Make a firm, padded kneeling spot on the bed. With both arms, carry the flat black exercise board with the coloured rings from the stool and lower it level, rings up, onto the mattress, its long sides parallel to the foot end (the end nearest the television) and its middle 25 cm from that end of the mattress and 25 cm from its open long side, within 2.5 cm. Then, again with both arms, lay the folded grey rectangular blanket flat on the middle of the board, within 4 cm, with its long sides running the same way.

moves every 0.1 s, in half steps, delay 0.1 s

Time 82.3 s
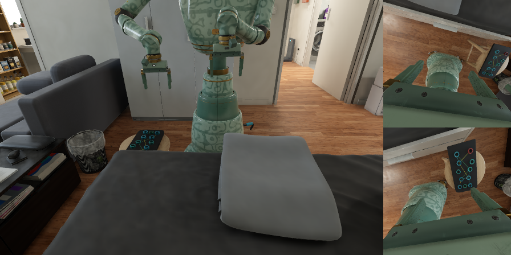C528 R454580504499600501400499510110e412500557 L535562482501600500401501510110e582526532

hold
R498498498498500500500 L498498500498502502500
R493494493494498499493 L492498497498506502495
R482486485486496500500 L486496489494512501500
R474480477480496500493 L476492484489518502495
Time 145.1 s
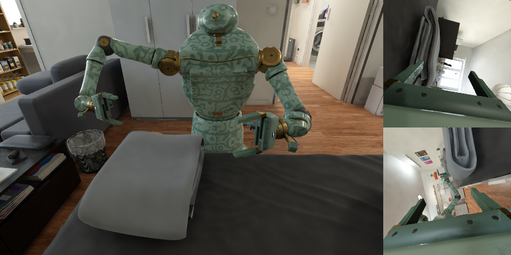C528 R418588456587504452496600501110e396528519 L530585387406501466499400500110e616609464

done
